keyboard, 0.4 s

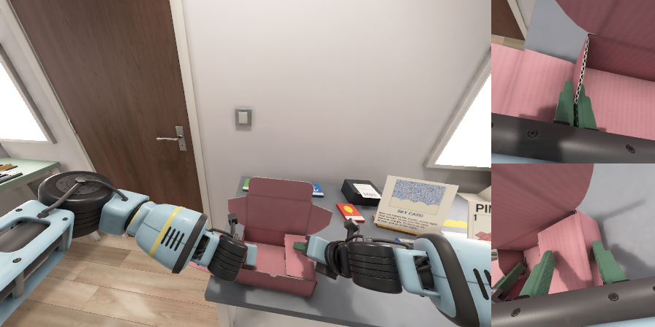R 178 452 305, -23 74 63, 89 42 -17, 52. L -14 505 348, 12 77 62, 98 1 -19, 2. Base. Camera 531, 0 47 88, 100 0 0

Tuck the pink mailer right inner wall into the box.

R> d1 f19 k2 l16 x16 L> x2
